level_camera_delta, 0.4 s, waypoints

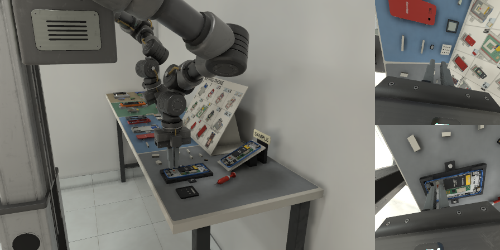R -49 393 850, 1 100 0, 94 -1 35, 7. L -95 297 1142, 31 94 15, 88 -34 32, 15. Base. Camera 430, 0 29 96, 100 0 0

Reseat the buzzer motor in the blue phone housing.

R491497481500500500533 L500500500 B500500500
